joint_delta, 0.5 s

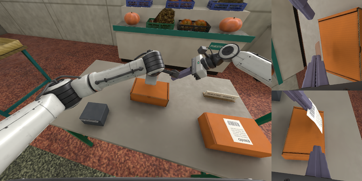R joints 72 54 -70 78 108 -63 -57, 600 -233 169, 29 59 -76, 94 -33 10, 0. L joints 71 1 -73 87 29 -85 -27, 592 -98 203, 69 -17 -71, -69 17 -71, 0. Torso joints 385. Base. Head 0 48. Camera 149 0 553, 67 0 -74, 0 -100 0

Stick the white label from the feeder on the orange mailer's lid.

R501501500502500500501500 L485500489492486517505500 B500500500
